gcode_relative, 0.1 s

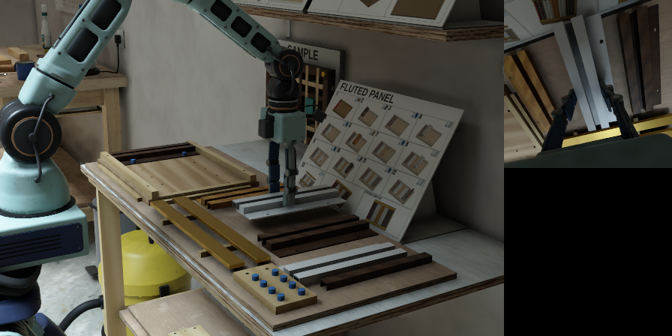R 537 -72 932, 0 1 -100, -3 -100 -1, 53. Base. Camera -220 -1288 1418, 47 83 -29, 87 -49 0

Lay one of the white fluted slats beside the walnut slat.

G91 G1 X-3.5 Y18.1 Z6.7 A0.0 B0.0 C0.0 S40.1
